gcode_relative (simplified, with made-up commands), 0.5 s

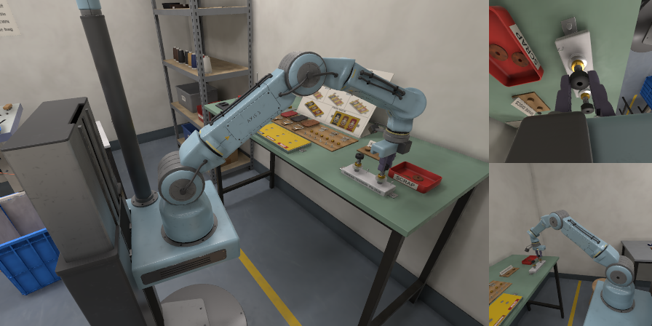R 687 -100 939, 0 0 -100, -99 -15 0, 24. Base. Camera 24 -607 1386, 29 81 -52, 93 -35 -3

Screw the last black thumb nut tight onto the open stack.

G91 G1 X-6.9 Y-11.7 Z-0.1 A0.1 B-0.4 C-62.6 S18.1
